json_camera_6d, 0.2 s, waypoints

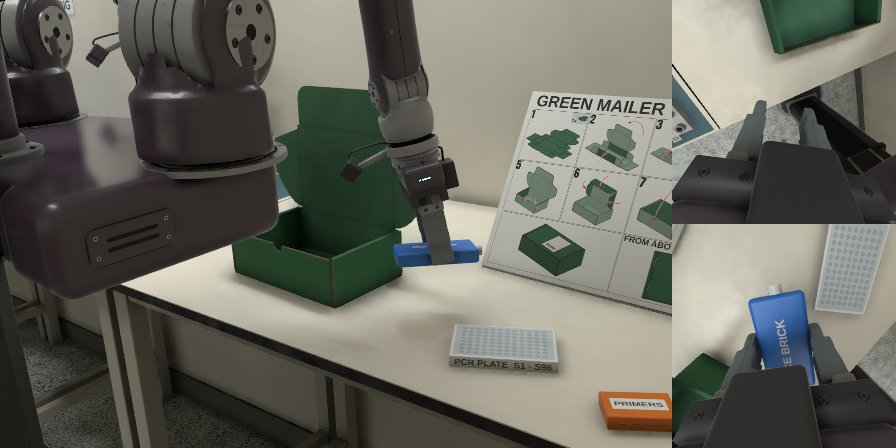R 138 32 965, 26 93 25, 4 25 -97, 56. L -254 -158 1132, 28 95 13, 31 4 -95, 40. Base. Camera 448, -6 -95 -32
{"right": {"position": [0.138, 0.032, 0.965], "rotation": [0.965, -0.263, -0.027, 0.040, 0.246, -0.969], "gripper": 0.056}, "left": {"position": [-0.254, -0.158, 1.132], "rotation": [0.910, -0.307, 0.278, 0.306, 0.044, -0.951], "gripper": 0.040}, "base": [0.000, 0.000, 0.000]}

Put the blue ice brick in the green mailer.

{"right": {"position": [0.078, 0.013, 0.991], "rotation": [0.941, -0.305, 0.148, 0.218, 0.211, -0.953], "gripper": 0.052}, "left": {"position": [-0.254, -0.159, 1.132], "rotation": [0.910, -0.308, 0.278, 0.306, 0.046, -0.951], "gripper": 0.040}, "base": [0.000, 0.000, 0.000]}
